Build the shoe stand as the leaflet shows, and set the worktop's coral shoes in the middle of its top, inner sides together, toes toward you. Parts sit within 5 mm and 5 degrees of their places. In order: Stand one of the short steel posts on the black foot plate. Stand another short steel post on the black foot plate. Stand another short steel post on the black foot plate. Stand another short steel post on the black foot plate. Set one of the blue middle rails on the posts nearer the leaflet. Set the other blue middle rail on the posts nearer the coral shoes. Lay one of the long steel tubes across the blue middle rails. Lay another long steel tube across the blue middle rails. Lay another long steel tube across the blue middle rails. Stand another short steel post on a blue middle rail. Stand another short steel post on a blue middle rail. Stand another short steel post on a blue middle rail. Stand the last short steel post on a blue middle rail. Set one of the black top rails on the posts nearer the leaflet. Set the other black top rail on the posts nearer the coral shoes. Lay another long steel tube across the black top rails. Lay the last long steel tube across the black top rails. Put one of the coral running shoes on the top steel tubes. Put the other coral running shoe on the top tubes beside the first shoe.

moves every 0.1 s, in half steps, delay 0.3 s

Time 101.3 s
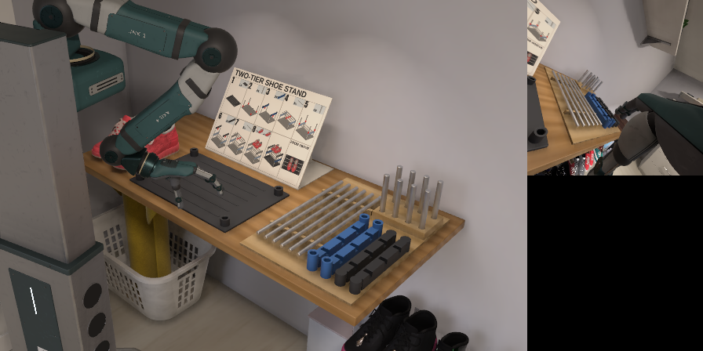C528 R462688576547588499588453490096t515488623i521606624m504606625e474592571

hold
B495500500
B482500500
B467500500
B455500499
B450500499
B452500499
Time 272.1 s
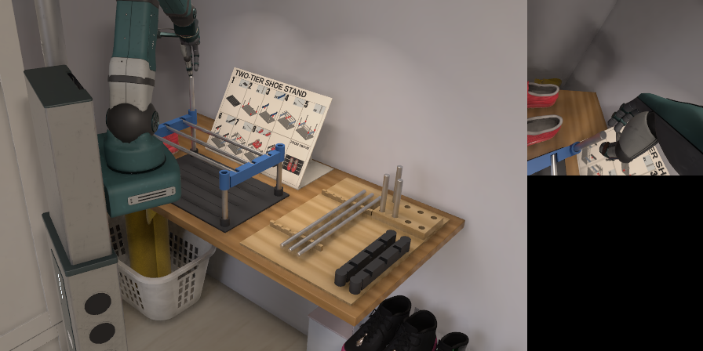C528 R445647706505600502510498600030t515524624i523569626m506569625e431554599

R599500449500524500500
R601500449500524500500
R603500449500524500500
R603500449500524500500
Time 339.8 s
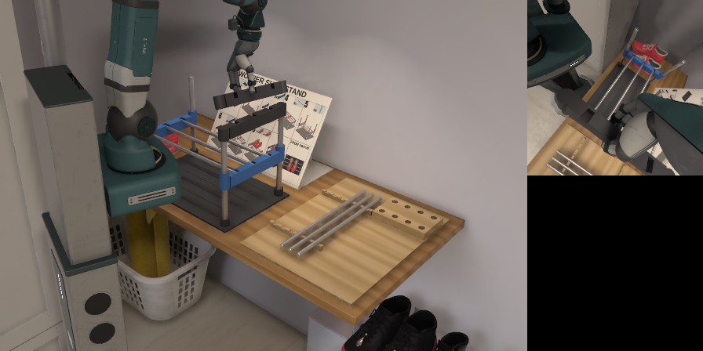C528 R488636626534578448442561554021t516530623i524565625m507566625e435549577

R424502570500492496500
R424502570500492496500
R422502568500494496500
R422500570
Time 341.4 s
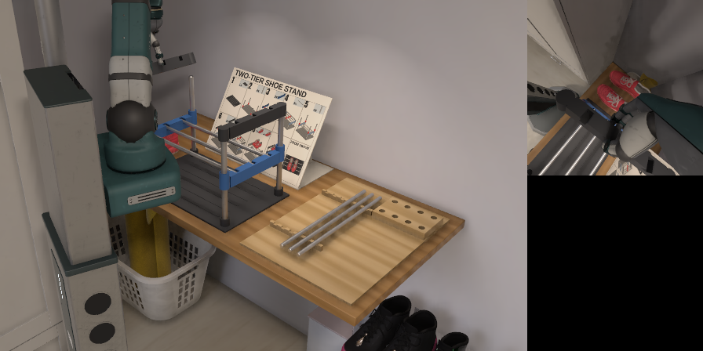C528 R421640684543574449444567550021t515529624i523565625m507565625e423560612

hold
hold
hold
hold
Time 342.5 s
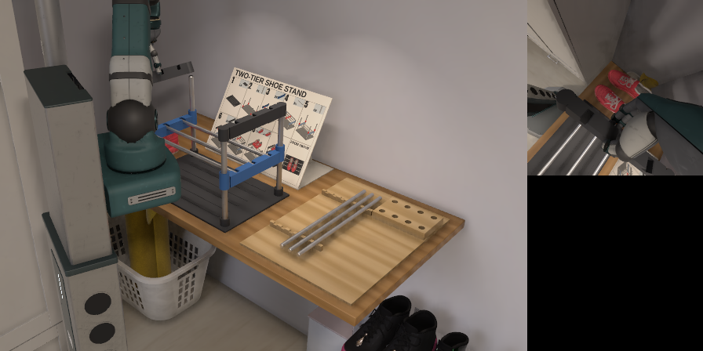C528 R419646686543575450444566551021t515529624i523565625m507565625e422562615

R502508500
R500506498
R500504498
R504502496
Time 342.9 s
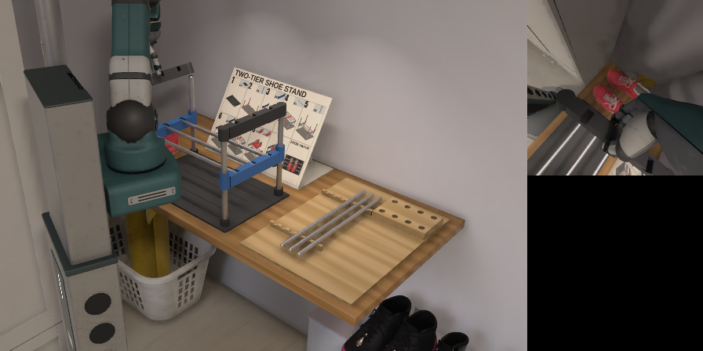C528 R419648686543576452444564552021t515529624i523565625m507565625e422562614

R506502494
R508500492
R508500492
R504504496
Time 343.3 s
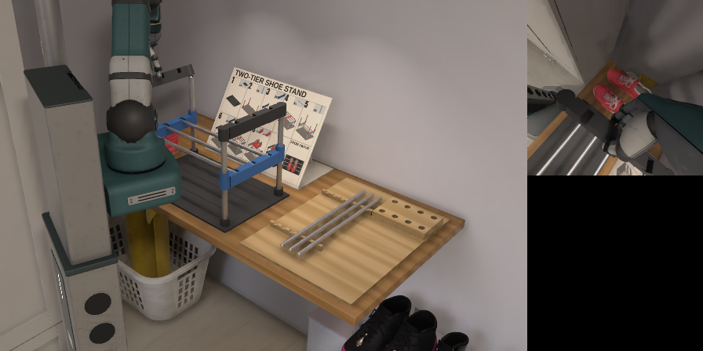C528 R420649685543576452444564552021t515529624i523565625m507565625e423562614

R500506498
hold
hold
R500500500
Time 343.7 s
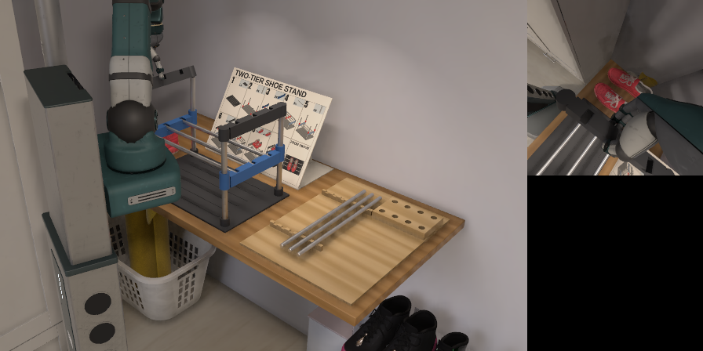C528 R421650684543576452444564552021t515529624i523565625m507565625e423561613

hold
Rt501512497i499492498m499493498
Rt500504499i500497499m500498499
R500496500t500499500i500501500m500501500
R500490500t500498500i500503500m500502500
R500484500i500502500
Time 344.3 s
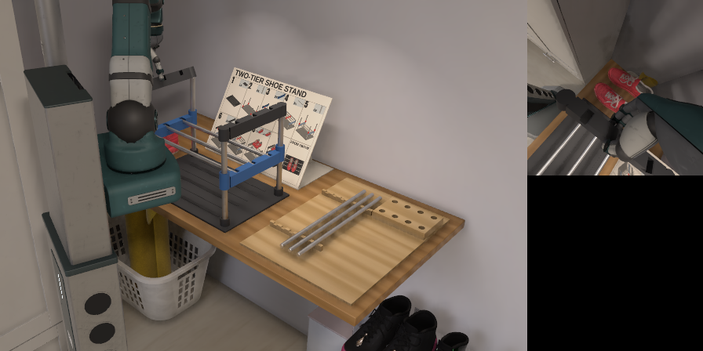C528 R421650684543576451444564552021t515529624i523565625m506565625e423561614

R498480500
R498480500
R504488496
R508496492
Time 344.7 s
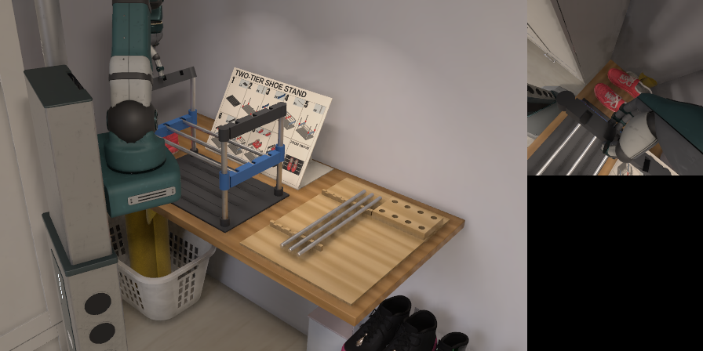C528 R421648684543576452444564552026t515527624i524568625m506568625e423561613

R511498491
R511498491
R511500491t500499500
R511502491i500501500m500501500
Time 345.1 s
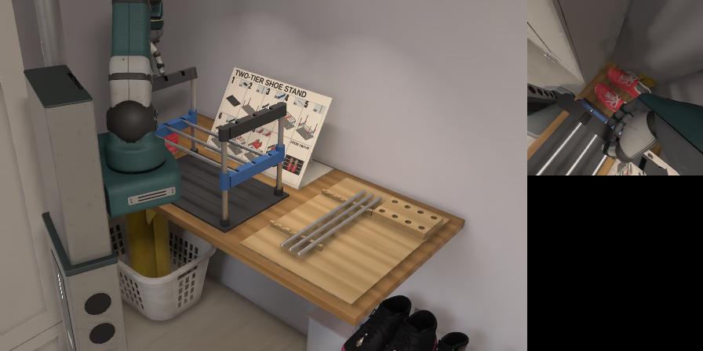C528 R422646683543576452444564552026t515527624i524568625m506568625e423560612

R511500491
R511500491500500500500
hold
hold
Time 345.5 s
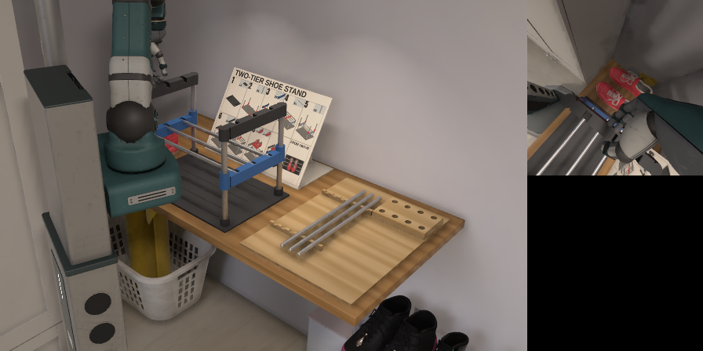C528 R424646681543576452444564552026t515526624i524568625m506567625e424559610

R496502504
R489504509
R479500519m501502501
R473492525
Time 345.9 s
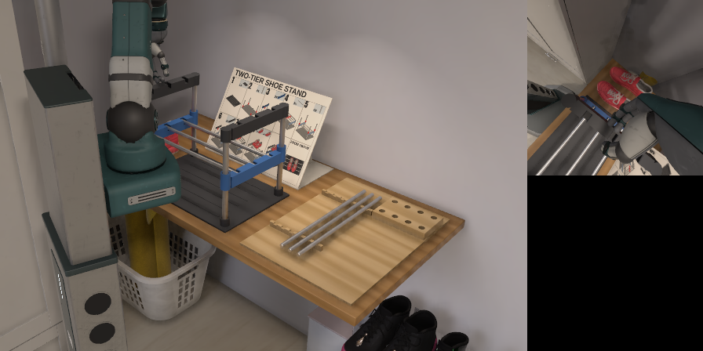C528 R425646681543577452444564552027t515526624i524569625m506568625e425558609

R479476519
R489460509t500499501
R496468502m499500500
R500484500
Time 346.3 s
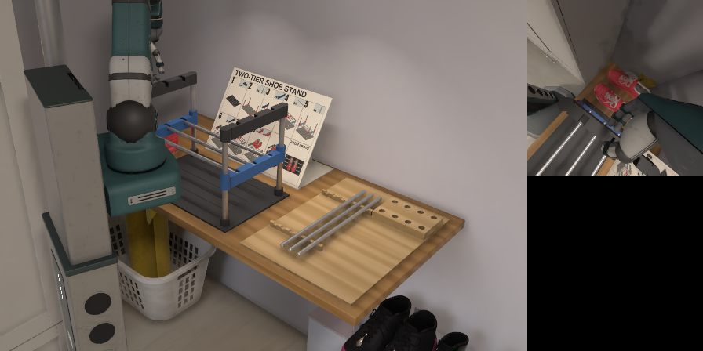C528 R420645685543576451444565552028t515526624i524569625m507569625e423560612

hold
hold
hold
hold
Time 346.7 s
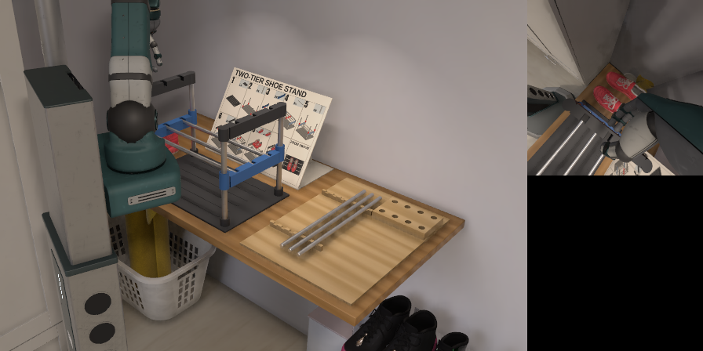C528 R419639685543576452444564552029t515525625i524569625m506569625e423560612

hold
hold
R517500489t500504500i500495500m500495500
R537500476t501506498i500498499m500497499
R558500463t500504500i500496500m500496500
